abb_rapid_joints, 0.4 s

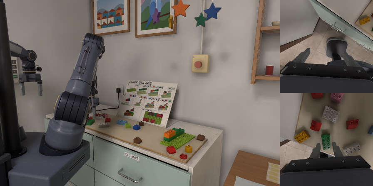R joints -25 45 -5 94 -20 49 31, 475 -54 59, 0 0 -100, 7 -100 0, 40. L joints -18 2 -15 111 -21 70 11, 358 260 212, 0 0 -100, 0 -100 0, 110. Torso joints 536. Base. Camera -544 -595 400, 96 21 -17, 21 -98 0
T_ROB_R: MoveAbsJ [-24.6,45.1,-5.3,94.5,-20.2,49.4,30.7], vmax, fine, tool0;
T_ROB_R: g_MoveTo 40.4;
T_ROB_L: MoveAbsJ [-17.6,1.6,-14.7,111.3,-21.0,69.6,10.8], vmax, fine, tool0;
T_ROB_L: g_MoveTo 110.0;
Set_torso [535.9];
Set_base [0.0,0.0,0.0];

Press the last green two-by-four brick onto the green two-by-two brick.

T_ROB_R: MoveAbsJ [-24.1,47.8,-6.0,95.2,-20.6,45.9,31.5], vmax, fine, tool0;
